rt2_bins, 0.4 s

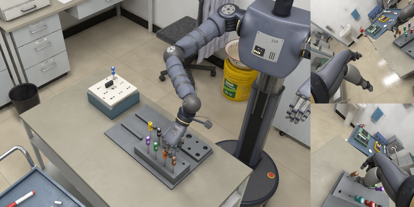R 682 -95 1054, -1 -1 -100, 99 -14 -1, 15, tips 15 25 124, 15 68 126, 6 43 74, -10 40 66, -22 39 60. L 458 257 1340, 0 0 -100, -98 19 0, 96, tips 15 12 123, 21 -106 124, 4 -106 125, -13 -107 122, -28 -104 102. Base. Camera 1413 362 2143, -58 -44 -69, -60 80 0

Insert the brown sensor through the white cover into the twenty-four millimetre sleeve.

0 129 131 121 128 128 128 215 128 128 128 128 128 128 128 128 128 128 128 128 128 128 128 128 128 128 128 128 128 0 128 128 128 128 128 128 128 128 128 128 128 128 128 128 128 128 128 128
